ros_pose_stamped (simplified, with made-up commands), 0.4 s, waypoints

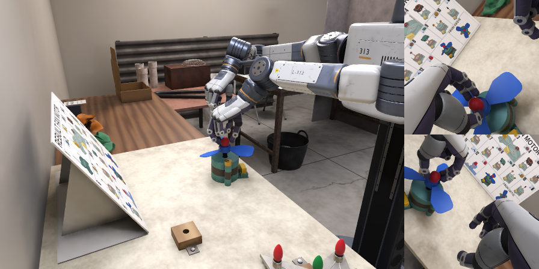R 512 -259 160, 1 0 -100, 94 33 1, 27, tips 15 18 125, 15 76 126, 6 44 74, -10 40 66, -21 39 60. L 572 -110 127, -2 -4 -100, -90 43 0, 23, tips 15 -28 124, 24 -66 125, 6 -66 125, -10 -40 64, -21 -39 58. Base. Camera 942 578 462, -36 -85 -38, -92 40 -2
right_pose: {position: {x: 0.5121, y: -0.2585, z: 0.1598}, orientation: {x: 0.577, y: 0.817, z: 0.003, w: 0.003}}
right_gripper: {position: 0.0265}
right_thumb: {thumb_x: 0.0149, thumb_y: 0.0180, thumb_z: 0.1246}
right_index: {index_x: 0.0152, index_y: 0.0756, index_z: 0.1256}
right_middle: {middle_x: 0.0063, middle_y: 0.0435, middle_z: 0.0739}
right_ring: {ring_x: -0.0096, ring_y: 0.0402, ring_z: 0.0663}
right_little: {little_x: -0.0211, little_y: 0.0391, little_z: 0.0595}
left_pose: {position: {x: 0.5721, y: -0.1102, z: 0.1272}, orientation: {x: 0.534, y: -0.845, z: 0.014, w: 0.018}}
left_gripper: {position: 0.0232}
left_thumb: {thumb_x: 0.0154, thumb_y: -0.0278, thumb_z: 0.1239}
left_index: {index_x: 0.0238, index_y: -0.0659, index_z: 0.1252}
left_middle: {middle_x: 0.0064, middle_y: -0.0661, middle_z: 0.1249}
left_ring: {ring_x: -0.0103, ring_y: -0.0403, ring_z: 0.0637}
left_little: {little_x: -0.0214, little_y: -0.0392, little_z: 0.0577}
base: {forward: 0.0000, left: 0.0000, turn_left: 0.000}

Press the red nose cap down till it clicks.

right_gripper: {position: 0.0266}
right_thumb: {thumb_x: 0.0150, thumb_y: 0.0179, thumb_z: 0.1246}
right_index: {index_x: 0.0154, index_y: 0.0757, index_z: 0.1255}
right_middle: {middle_x: 0.0062, middle_y: 0.0436, middle_z: 0.0738}
right_ring: {ring_x: -0.0096, ring_y: 0.0399, ring_z: 0.0660}
right_little: {little_x: -0.0209, little_y: 0.0390, little_z: 0.0594}
left_pose: {position: {x: 0.5721, y: -0.1098, z: 0.1445}, orientation: {x: 0.534, y: -0.846, z: 0.004, w: 0.006}}
left_gripper: {position: 0.0128}
left_thumb: {thumb_x: 0.0154, thumb_y: -0.0318, thumb_z: 0.1239}
left_index: {index_x: 0.0238, index_y: -0.0595, index_z: 0.1251}
left_middle: {middle_x: 0.0064, middle_y: -0.0597, middle_z: 0.1249}
left_ring: {ring_x: -0.0104, ring_y: -0.0400, ring_z: 0.0661}
left_little: {little_x: -0.0211, little_y: -0.0394, little_z: 0.0600}
base: {forward: 0.0001, left: 0.0000, turn_left: 0.000}
